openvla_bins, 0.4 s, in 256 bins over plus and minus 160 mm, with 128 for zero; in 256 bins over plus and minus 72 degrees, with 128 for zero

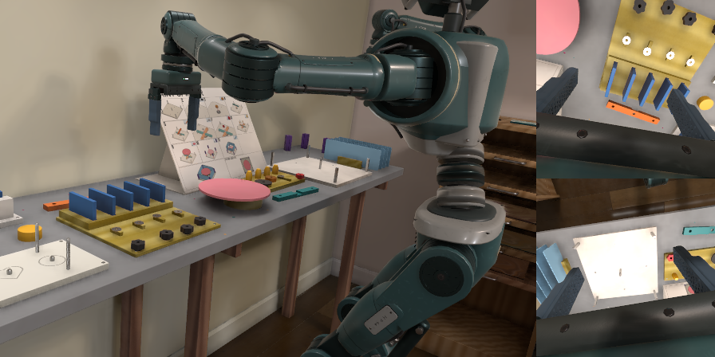R 324 -266 1484, -10 96 25, -50 17 -85, 110. L -204 -112 1054, -10 96 25, -50 17 -85, 110. Base. Camera 389, 10 -96 -25

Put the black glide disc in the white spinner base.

128 128 128 128 128 128 255 128 128 128 128 128 128 255 173 140 120
